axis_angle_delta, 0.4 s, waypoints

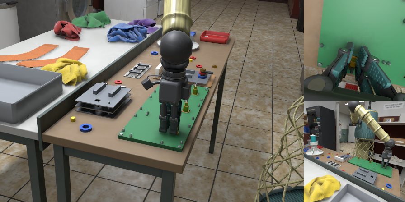R 737 50 32, 0 0 -100, -58 -82 0, 15. Camera 1073 864 515, -29 -86 -42, -95 30 5

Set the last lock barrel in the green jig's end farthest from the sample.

position: -0.1 0.1 -0.1; rotation: -0.25 0.93 0.27 0.1; gripper: 4.3
